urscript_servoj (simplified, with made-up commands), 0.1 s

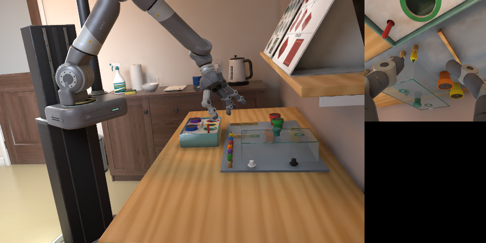R joints -37 31 20 108 -59 49 -11, 477 398 129, 37 -6 -93, 8 100 -3, 62, tips 0 -44 176, 30 124 158, 0 41 178, -30 125 156. Torso joints 703. Base. Camera 1184 -564 422, -67 69 -26, 73 68 -9
servoj([-0.6423, 0.5347, 0.3420, 1.8822, -1.0324, 0.8538, -0.1844])
rq_move(152)
set_thumb([0.000, -0.044, 0.176])
set_index([0.030, 0.124, 0.158])
set_middle([0.000, 0.041, 0.178])
set_ring([-0.030, 0.125, 0.156])
set_torso([0.703])
set_base([0.000, 0.000, 0.0000])

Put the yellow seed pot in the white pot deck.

servoj([-0.7117, 0.6105, 0.2621, 1.7744, -1.1457, 0.8719, -0.1088])
rq_move(150)
set_thumb([0.000, -0.045, 0.176])
set_index([0.030, 0.125, 0.157])
set_middle([0.000, 0.042, 0.178])
set_ring([-0.030, 0.124, 0.157])
set_base([0.000, 0.000, -0.0001])
